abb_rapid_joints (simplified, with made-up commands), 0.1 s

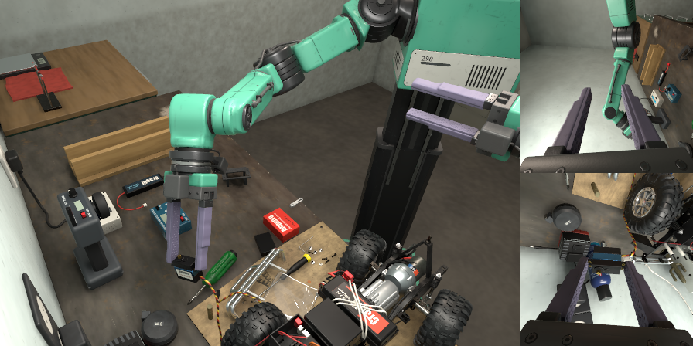R joints 47 53 -27 67 64 -65 20, 627 -474 191, 62 7 -78, 30 90 32, 51. L joints 77 9 -52 62 142 -81 33, 444 -153 414, -51 -86 -5, -11 12 -99, 42. Torso joints 878. Camera 997 -299 699, -76 -12 -64, -18 98 2
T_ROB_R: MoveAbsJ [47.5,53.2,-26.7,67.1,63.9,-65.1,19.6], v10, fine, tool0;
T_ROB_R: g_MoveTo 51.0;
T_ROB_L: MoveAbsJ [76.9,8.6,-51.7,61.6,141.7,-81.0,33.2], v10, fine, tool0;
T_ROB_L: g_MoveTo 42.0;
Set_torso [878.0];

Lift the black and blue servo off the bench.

T_ROB_R: MoveAbsJ [44.4,56.1,-18.8,71.7,76.5,-65.0,8.1], v400, fine, tool0;
T_ROB_R: g_MoveTo 41.0;
T_ROB_L: MoveAbsJ [76.8,8.8,-51.8,62.2,141.7,-80.7,33.4], v30, fine, tool0;
